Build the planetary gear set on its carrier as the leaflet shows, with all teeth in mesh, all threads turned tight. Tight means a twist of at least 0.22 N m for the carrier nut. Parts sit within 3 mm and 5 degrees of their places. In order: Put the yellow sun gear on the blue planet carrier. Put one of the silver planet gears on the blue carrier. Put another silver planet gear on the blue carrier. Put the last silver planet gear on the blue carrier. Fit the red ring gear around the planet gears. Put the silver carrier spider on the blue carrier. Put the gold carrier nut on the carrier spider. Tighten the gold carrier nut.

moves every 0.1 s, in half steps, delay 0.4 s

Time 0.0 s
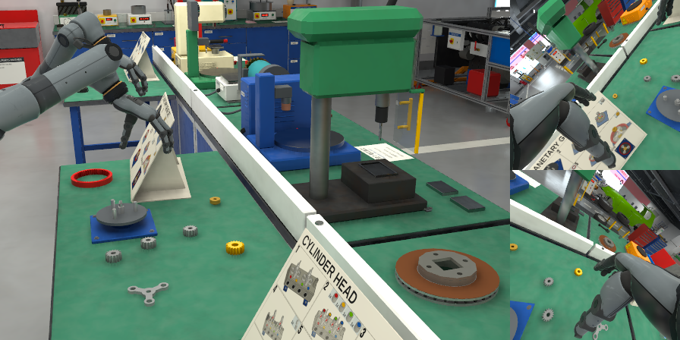C520 R431614601500600500600500492096t517487622i529606624m506607625r482607621e363581526 L397600696500600500400500507096t517513622i529394623m506393625r482393621e313609735

hold
R500496500 L500496500
R500486500e500486500 L500486500e500486500
R500472500e500470500 L500472500e500472500
R499460498e500460500 L497460499e500460500
R497450499e500456500 L497450499e502454499
R500446500e499454503 L500446500e503450501
R500458500e500460500 L500458500e500458500
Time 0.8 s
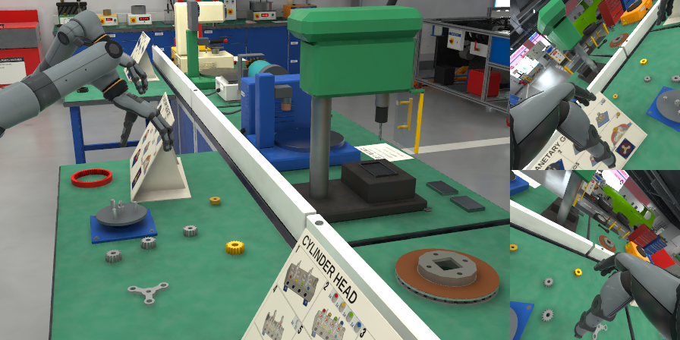C520 R431611601500600500600500492096t517487622i529606624m506607625r482607621e363580526 L397598696500600500400500507096t517513622i529394623m506393625r482393621e313608735

R500460500e500460500 L500462500e500460500
R500458500e500458500 L500458500e500460500
R500460500e500460500 L500458500e500460500
R499462498e500462500 L499462498e500462500
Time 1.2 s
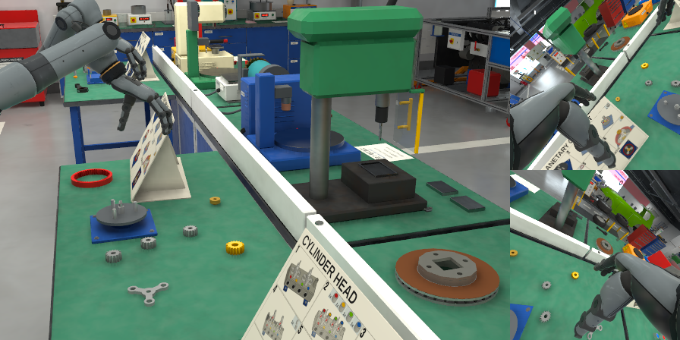C520 R431601601500600500600500492096t517487622i529606624m506607625r482607621e363570526 L397587696500600500400500507096t517513622i529394623m506393625r482393621e313598735

R500462500e500462500 L499462498e500462500
R500462500e500460500 L500462500e500462500
R500460500e500460500 L500460500e500460500
R500460500e500462500 L500462500e500462500
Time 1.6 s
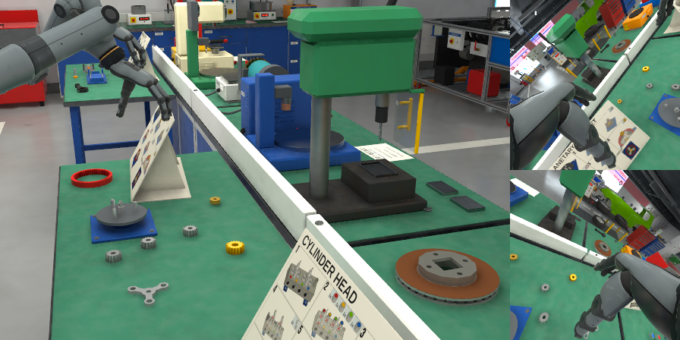C520 R431592601500600500600500492096t517487622i529606624m506607625r482607621e363561526 L397578696500600500400500507096t517513622i529394623m506393625r482393621e313589735

R500466500e500464500 L500466500e498464501
R499476498e501468497 L500476500e497474499
L500488500e500488500
R500498500e500496500 Le498496501
